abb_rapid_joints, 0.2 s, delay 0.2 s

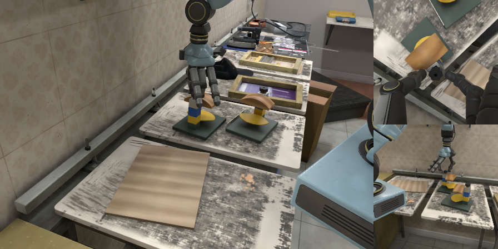R joints 31 36 45 107 -32 50 -126, 686 45 167, 0 -1 -100, -91 41 0, 43, tips 0 -34 176, 30 125 157, 0 32 178, -30 125 157. Torso joints 481. Camera -29 752 600, 63 -59 -49, -67 -75 4
MoveAbsJ [31.4,35.6,44.9,107.5,-31.8,50.0,-126.4], vmax, fine, tool0;
g_MoveTo 42.8;
Set_thumb [0.0,-34.1,175.9];
Set_index [30.3,124.8,156.9];
Set_middle [0.0,32.0,177.8];
Set_ring [-30.3,124.6,156.9];
Set_torso [480.5];

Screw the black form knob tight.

MoveAbsJ [35.5,38.4,51.2,107.4,-36.7,52.3,-149.7], vmax, fine, tool0;
g_MoveTo 31.9;
Set_thumb [0.0,-27.5,175.9];
Set_index [30.3,123.9,157.0];
Set_middle [0.0,26.9,177.8];
Set_ring [-30.3,124.2,157.2];
